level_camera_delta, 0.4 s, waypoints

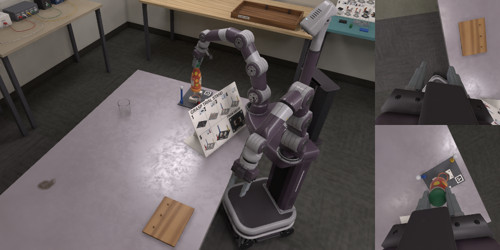R 71 1031 1744, -21 96 20, 69 0 73, 37. L 215 1029 759, -24 94 -23, -69 0 73, 50. Base. Camera 1341, 1 67 74, 100 -1 0

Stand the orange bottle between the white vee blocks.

R503545533500507500490 L500500500500500500500 B500500500
